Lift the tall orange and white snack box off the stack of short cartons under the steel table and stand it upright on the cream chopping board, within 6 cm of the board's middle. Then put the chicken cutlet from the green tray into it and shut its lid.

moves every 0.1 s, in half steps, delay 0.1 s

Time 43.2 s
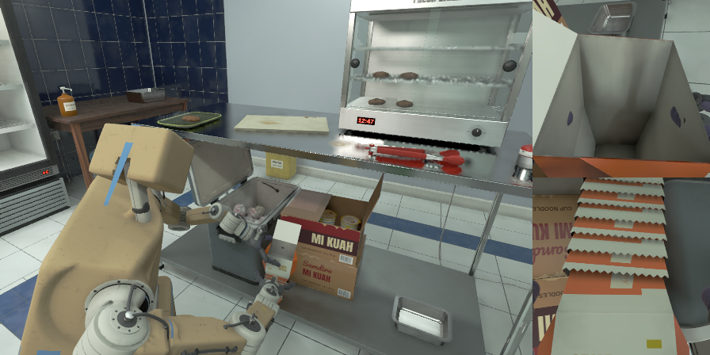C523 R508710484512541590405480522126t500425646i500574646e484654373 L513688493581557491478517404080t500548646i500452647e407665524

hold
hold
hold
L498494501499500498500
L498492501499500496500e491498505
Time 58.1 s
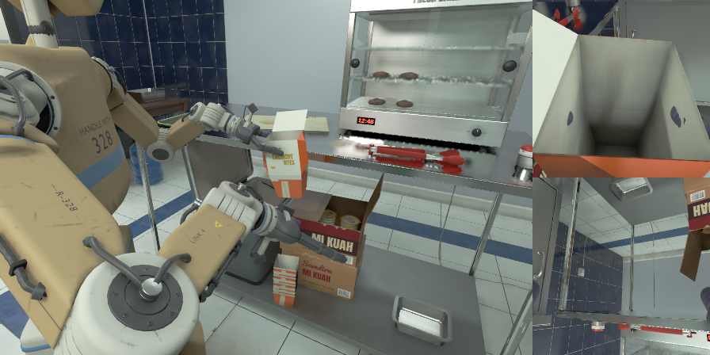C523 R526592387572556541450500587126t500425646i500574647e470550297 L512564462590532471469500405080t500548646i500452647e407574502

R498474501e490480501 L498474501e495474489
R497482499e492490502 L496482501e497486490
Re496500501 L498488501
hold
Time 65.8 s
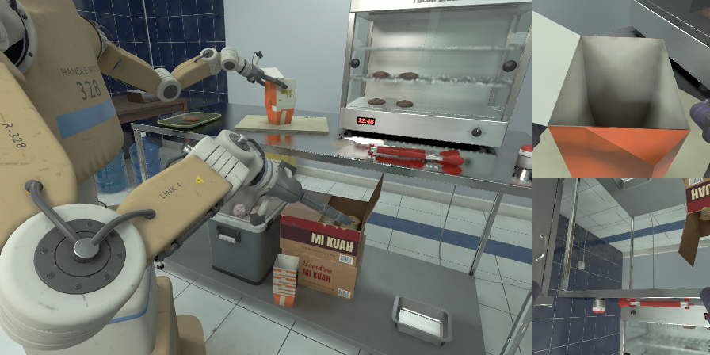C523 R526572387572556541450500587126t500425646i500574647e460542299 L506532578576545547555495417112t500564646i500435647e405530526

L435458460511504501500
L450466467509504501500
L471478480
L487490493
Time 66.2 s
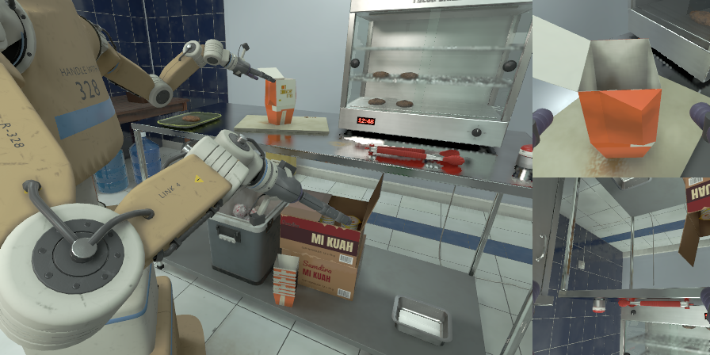C523 R526572387572556541450500587126t500425646i500574647e460542300 L495526571577542548553500415112t500564646i500435647e400534526

hold
hold
L483510520507498515500t500495500i500504500
L466524546514496531500
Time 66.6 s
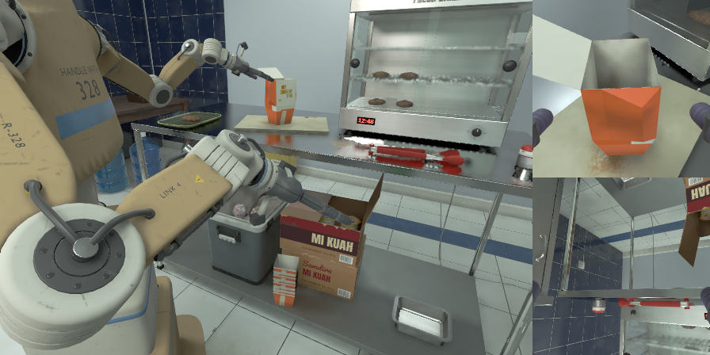C523 R526572387572556541450500587126t500425646i500574647e460542300 L494527573575544549553504416110t500563646i500436647e399533527

L449534566521494546500i500504500
L437542574522496556500t500498500i500504500
L426544571520500563500i500504500
L416544566515502569500t500498500i500504500
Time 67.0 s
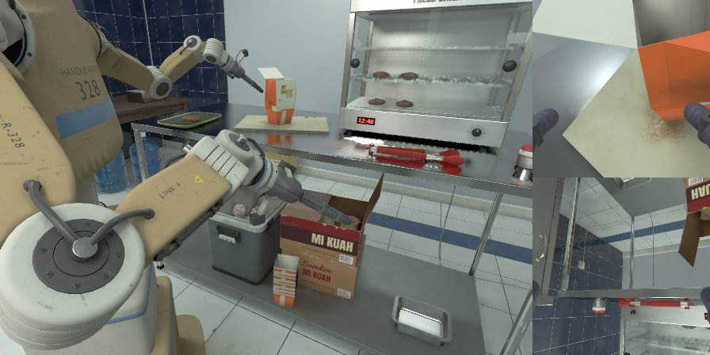C523 R526572387572556541450500587126t500425646i500574647e460542300 L482537588554561558548535419101t500559646i500442647e398524532

L410544555509506570500t500500501
L407540546506512572500t500490501i500517501
L404538534500518573500t500496501i500507501
L401534525493520571500t500486500i500520500
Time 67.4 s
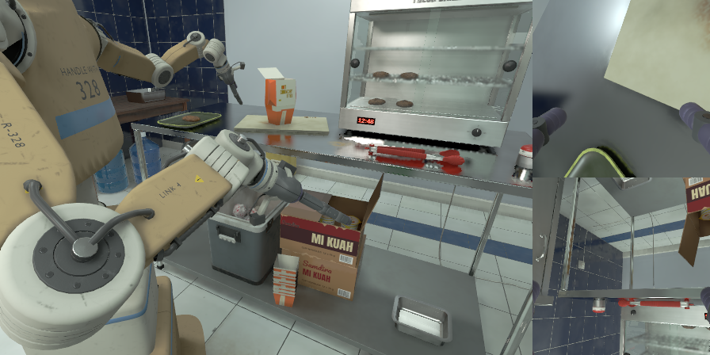C523 R526572387572556541450500587126t500425646i500574647e460542300 L462547599523578558517556419083t500552647i500453648e400514535

L401530512489524571500t500504499i500491499
L403524503484528568500t500506499
L406520496479530565500
L410516488475532562500
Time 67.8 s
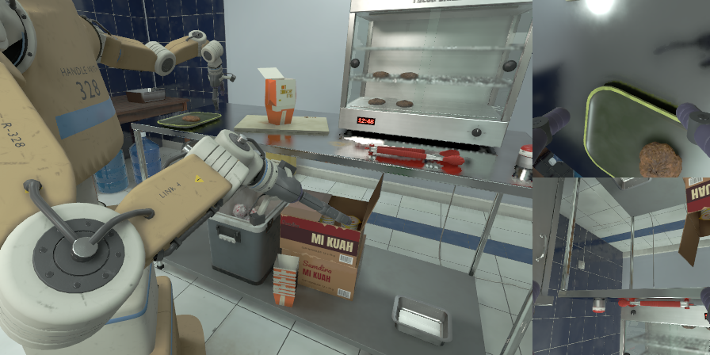C523 R526572387572556541450500587126t500425646i500574647e460542299 L441553601493588547475544414093t500556646i500446647e403504536

L412510481472536559500
L419504477469536554500
L432502477471532547500
L447500479475524535500
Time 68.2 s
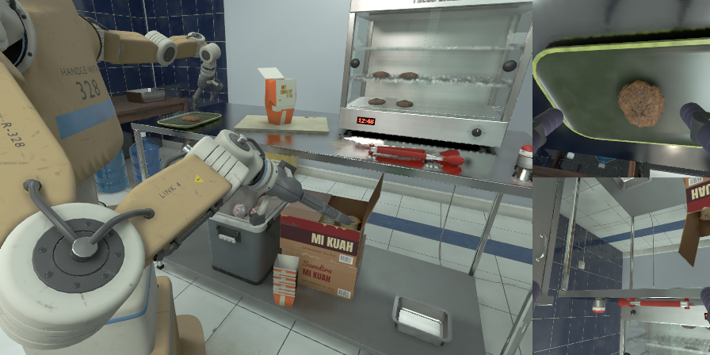C523 R526572387572556541450500587126t500425646i500574647e460542299 L424556597469589533443510419096t500556646i500444647e405497536

L471498486485514519500
hold
L496496495501500502500
hold
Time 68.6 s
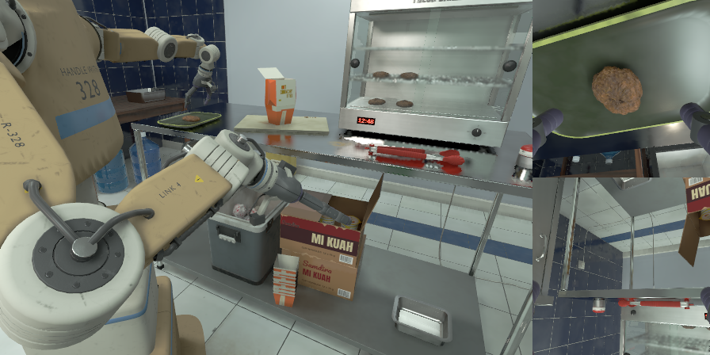C523 R526572387572556541450500587126t500425646i500574647e460542299 L421556595464589529437500422096t500556646i500444647e406495536

hold
L487512511501496502500t500497500
L472528525501490502500t500492500i500507500
L461544535503488501500t500498500i500503500
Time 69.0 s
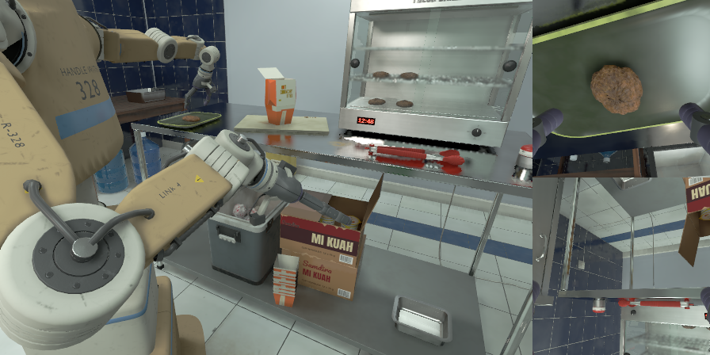C523 R526572387572556541450500587126t500425646i500574647e460542300 L418559598461588528440499420091t500553646i500445647e405497536

L459552538504488501500t500493500i500510501e483542505
L467554529t500502500i500499500
L478548515t500503500
L485538507502500499500
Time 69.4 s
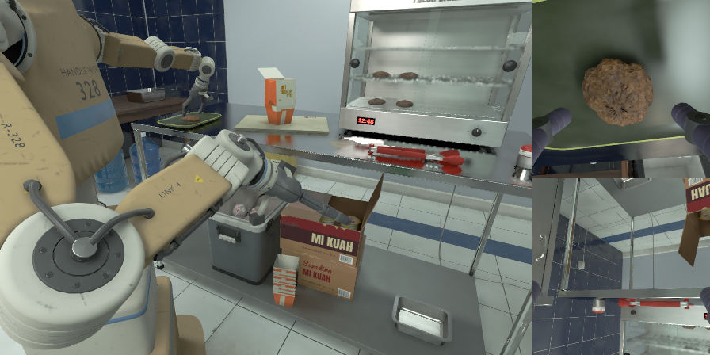C523 R526572387572556541450500587126t500425646i500574647e460542299 L412570604459587526444499417086t500552646i500449647e402504536

L490526503
L496512499
hold
hold
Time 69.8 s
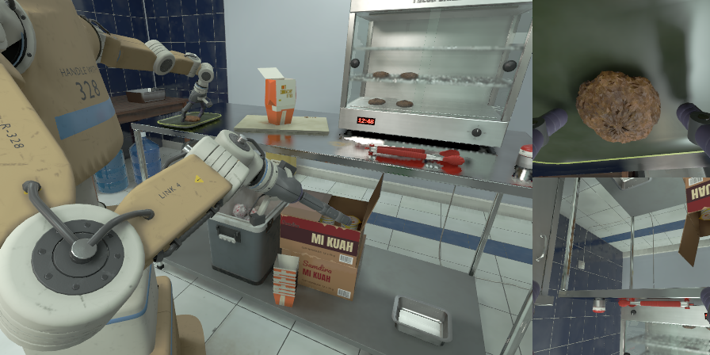C523 R526572387572556541450500587126t500425646i500574647e460542300 L411574605460587527445500417089t500554646i500448646e402506536

hold
Lt500486500i500512500
L496500495i500512500
Li500513500
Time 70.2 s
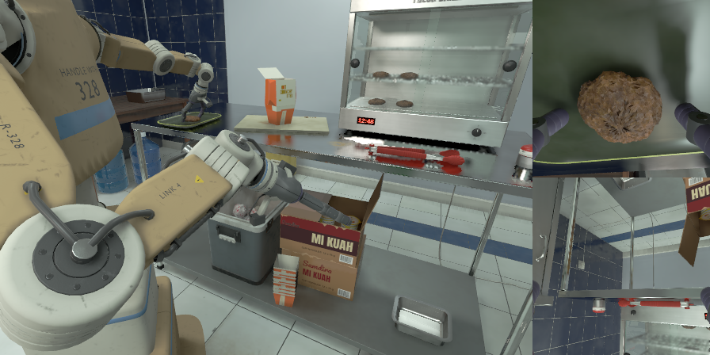C523 R526572387572556541450500587126t500425646i500574647e460542300 L411574605459587527445500417075t500546646i500454646e402506536

Li500512500
Lt500496500i500505501
Lt500496500i500505501
Lt500496500i500505500
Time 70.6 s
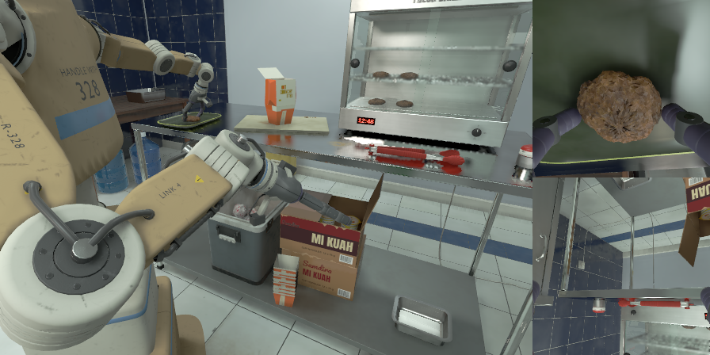C523 R526572387572556541450500587126t500425646i500574647e460542300 L411574605460587527445500417064t500540646i500460647e402506536

Lt500501500i500501500
Lt500494499i500510499
Lt500487498i500519497
Lt500482497i500527495
hold
L496500495t500482496i500527494
Lt500482496i500527494
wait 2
L496478495
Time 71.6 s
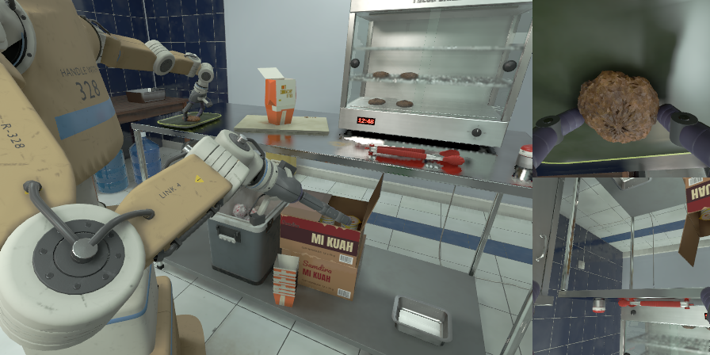C523 R526572387572556541450500587126t500425646i500574647e460542300 L411574605460587527445500417057t500536646i500463646e402506536

L496456495
L503440495501498497500
L512430490505494494500
L537426484514486485500e504480499
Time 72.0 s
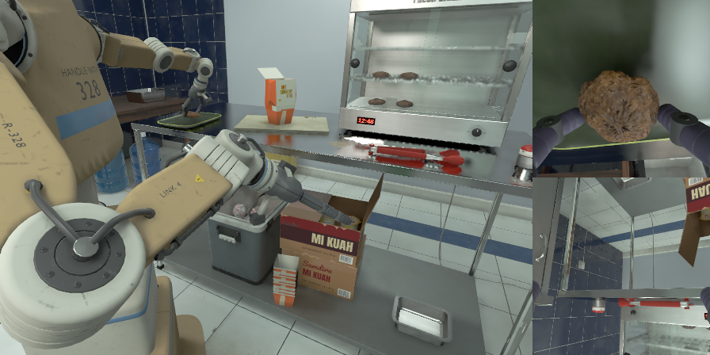C523 R526572387572556541450500587126t500425646i500574647e460542299 L411565605460588527445501416057t500537646i500463646e401501537

L563426480521478474500
L583426476528472468500
L588428472529468466500
L590428472528466462500
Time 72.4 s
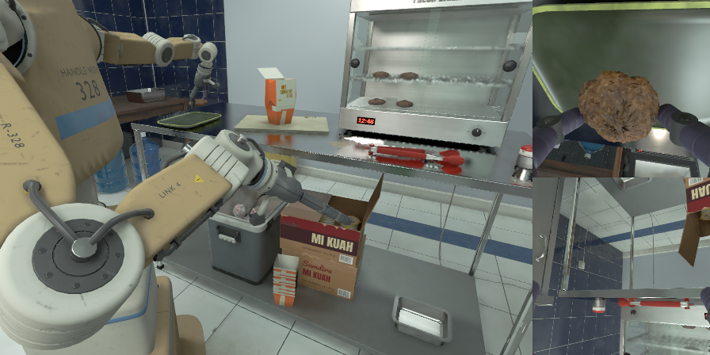C523 R526572387572556541450500587126t500425646i500574647e460542299 L426551602471588537462525411057t500537646i500463646e405498536

L589428470527468458500
L590428467525468452500
L590426466522468449500e541522477
L585426465519468446500e547544469
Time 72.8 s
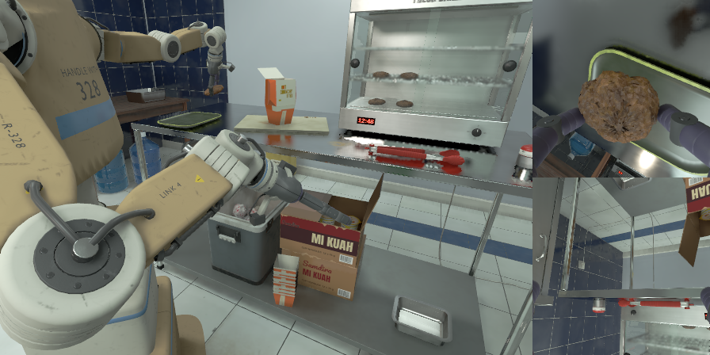C523 R526572387572556541450500587126t500425646i500574647e460542299 L446536597489586549494549413057t500537646i500463646e412498532

L578430463517468442500e547556464
L578430461516468438500e541556464
L577430457516470436500e532554467
L579430458516472436500e514546477
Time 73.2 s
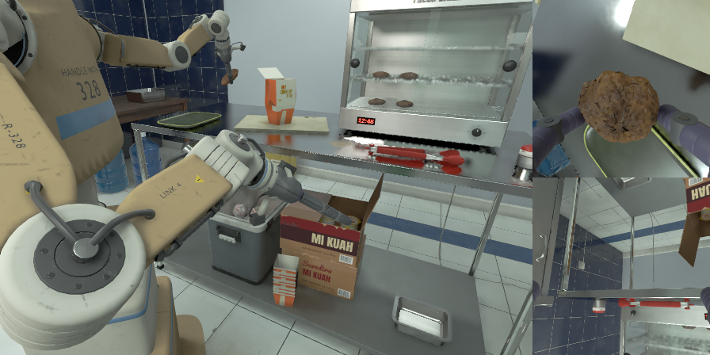C523 R526573387572556541450500587126t500425646i500574647e460542300 L464521591512579560536552423057t500537646i500463646e421509525

L582434462516474436500e501528491
L590442467512476438500
L594458473506482446500
L595472481502488451500
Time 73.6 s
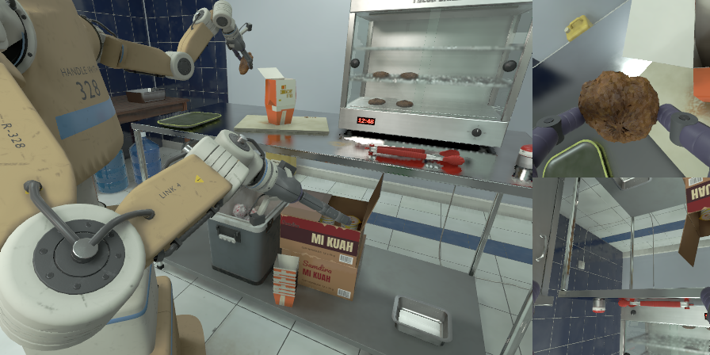C523 R526572387572556541450500587126t500425646i500574647e460542300 L482509585531564570569536437057t500537646i500463646e421511525

L596482487497492457500
L594490493494496462500
L591496497496498466500
L577498499497500471500
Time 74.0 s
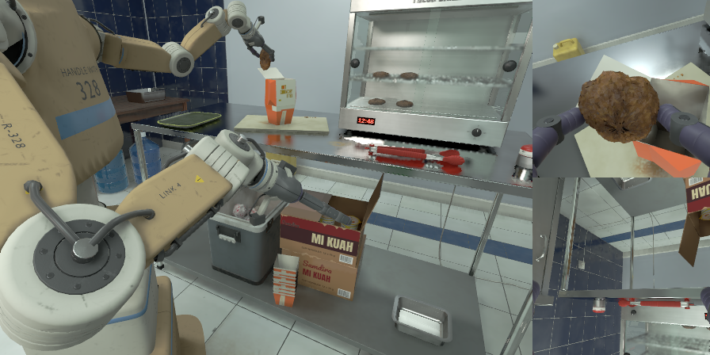C523 R526572387572556541450500587126t500425646i500574647e460542300 L503506583544555571580512441057t500537646i500463646e423505524

L560496498497500476500
L531496499
L510498499
hold
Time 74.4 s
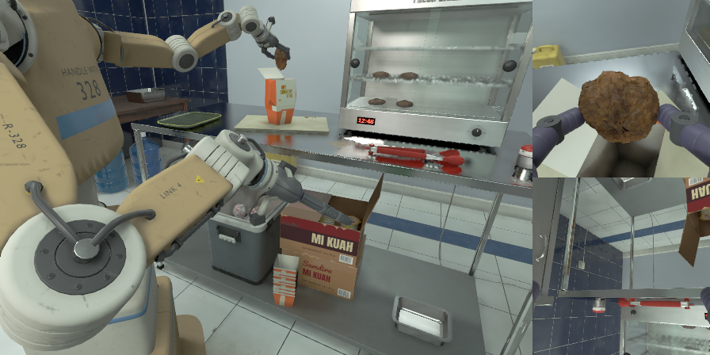C523 R526572387572556541450500587126t500425646i500574647e460542299 L515506583550551570581500442057t500537646i500463646e426502522

L496498499501500497500
hold
hold
hold
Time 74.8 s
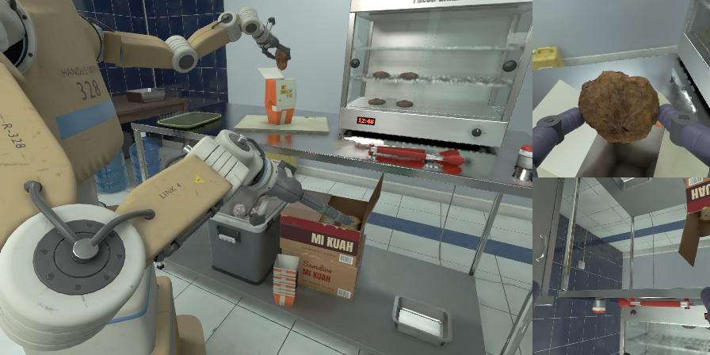C523 R526572387572556541450500587126t500425646i500574647e460542299 L515506583551550570581500442057t500537646i500463646e426503522

hold
L495496497
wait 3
L497514497
L497530497
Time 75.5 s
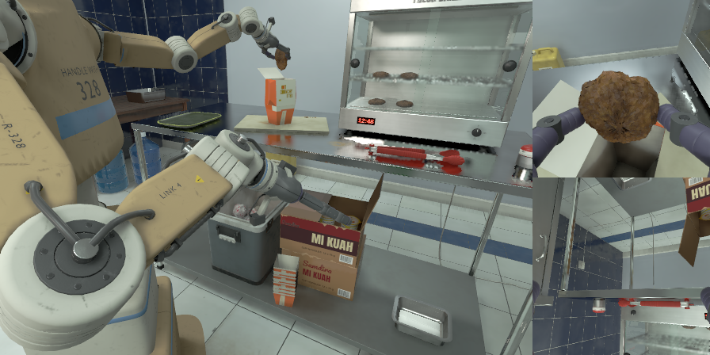C523 R526572387572556541450500587126t500425646i500574647e460542299 L514506583551550570581500442057t500537646i500463646e426504522

L497540497
L497540497
L497540497
L497542497
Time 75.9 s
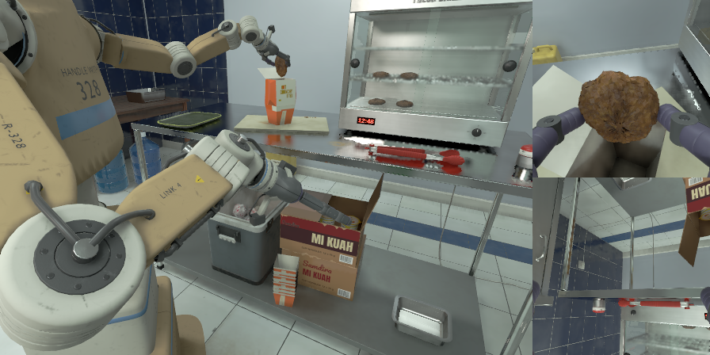C523 R526572387572556541450500587126t500425646i500574647e460542299 L514515583551550570581500442057t500537646i500463646e424509523

L497538497
L497534497
L497522497
hold
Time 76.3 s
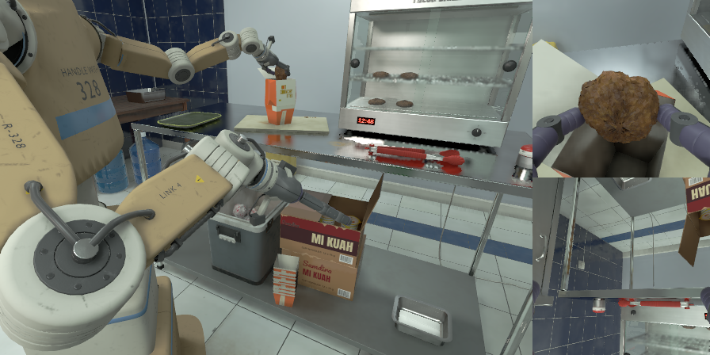C523 R526572387572556541450500587126t500425646i500574647e460542299 L514524583551550570581500442057t500537646i500463646e422513523

hold
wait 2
Lt500487498i500520496
L497496499t500496499i500507499
Lt500501500i500499500
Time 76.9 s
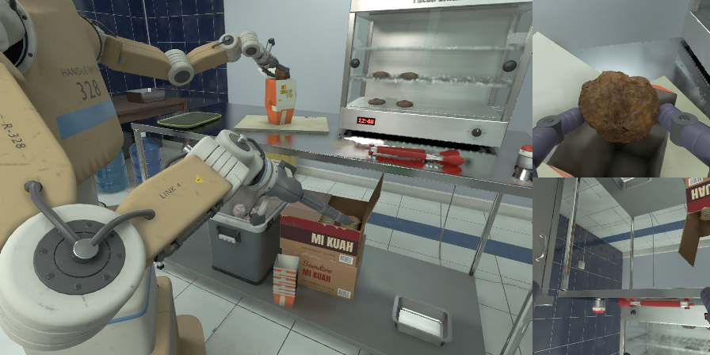C523 R526572387572556541450500587126t500425646i500574647e460542299 L515524583551550570581500442058t500537646i500463646e422513523

Lt500503500i500497500
Lt500504500i500495500
Lt500507500i500493500
Lt500505500i500495500
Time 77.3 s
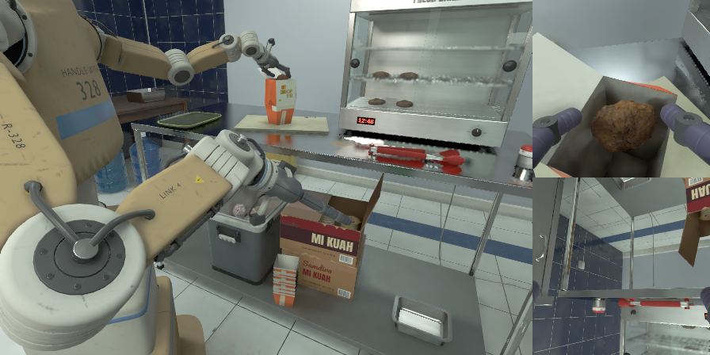C523 R526572387572556541450500587126t500425646i500574647e460542299 L515524583551550570581500442068t500543646i500458646e422513523

Li500498500
hold
hold
L494464495503502503500t500506500i500494500
L490436495507502508500
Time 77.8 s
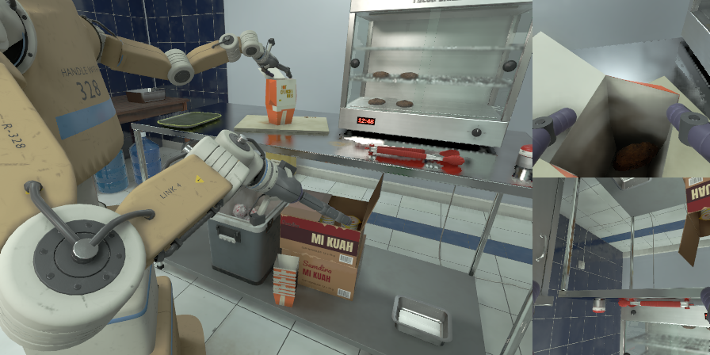C523 R526572387572556541450500587126t500425646i500574647e460542299 L514524583551550570581500442074t500545646i500455646e423513523

L480436490522506523500
L469456482535510537500
L462470480544512547500
L460472481547514550500
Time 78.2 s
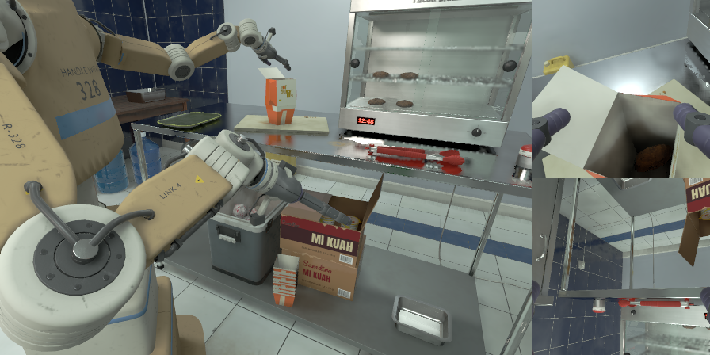C523 R526572387572556541450500587126t500425646i500574647e460542299 L510513581545546576575526440085t500551646i500450646e421509525

L463476482545514549500
L462476480545514549500
L460476481545512549500
L459476482547512550500
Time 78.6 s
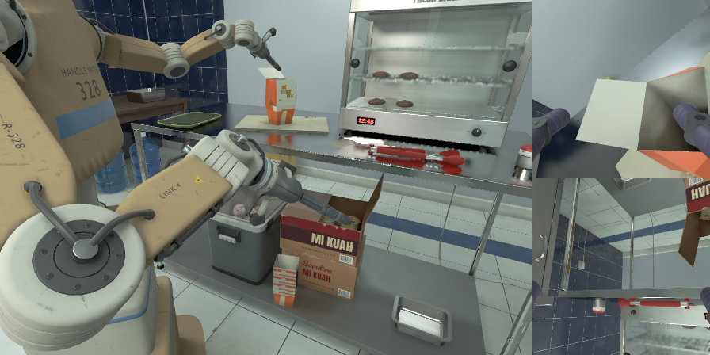C523 R526572387572556541450500587126t500425646i500574647e460542299 L503508577539534585552568449085t500551646i500450646e415508529

L461476483547512548500
L461476483545514549500
L460478485545514549500
L460482492544512547500
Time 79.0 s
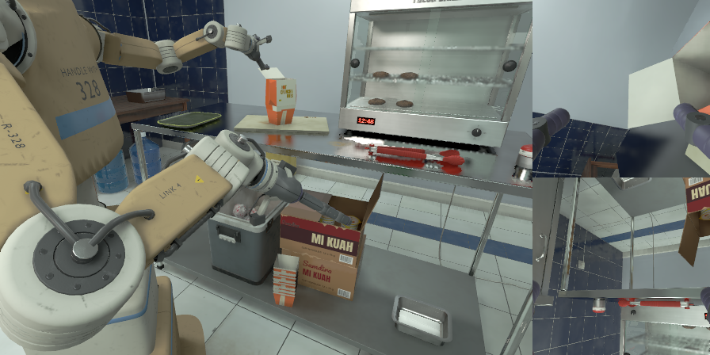C523 R526572387572556541450500587126t500425646i500574647e460542299 L495503574539518590519594473085t500551646i500450646e408504534

L464514526532508534500
L472548563517504520500
L487558579507502508500
L507550575
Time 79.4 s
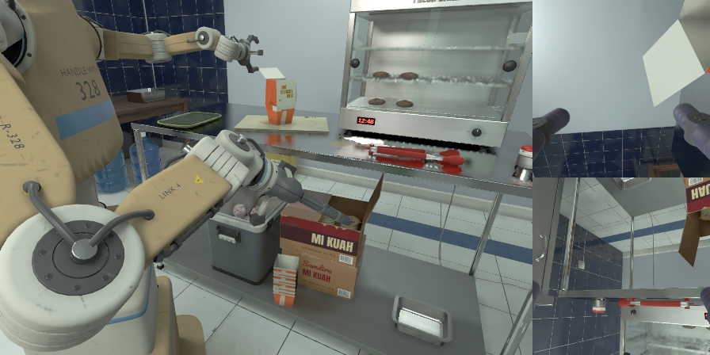C523 R526572387572556541450500587126t500425646i500574647e460542299 L489508582540509591497600492085t500551646i500450646e399495538

L525530561
L535512546
L534486529
L526464515
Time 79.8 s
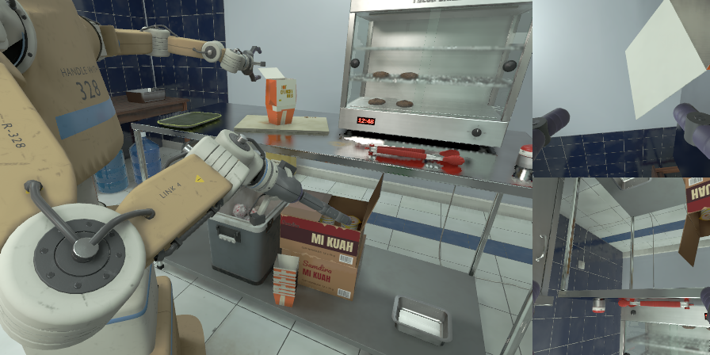C523 R526572387572556541450500587126t500425646i500574647e460542300 L494514594540508591496600492085t500551646i500450646e405493536

L518450498500504500500
L514448485500508500500
L516450472500510500500
L520460462500510500500
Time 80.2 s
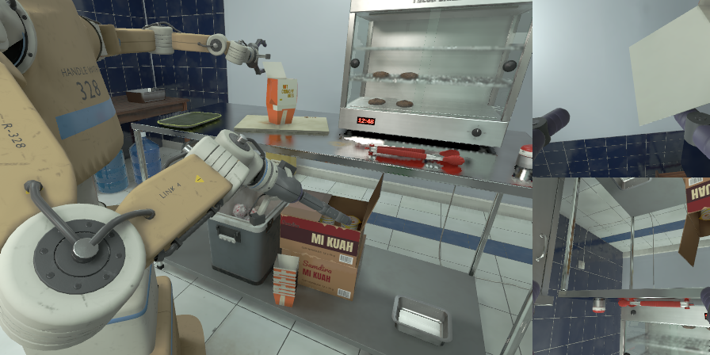C523 R526572387572556541450500587126t500425646i500574647e460542299 L498505594543509590496600492085t500551646i500450646e405490536

L524472455500510500500
L526486450500508500500
L526500450500508500500
L525512452500508500500
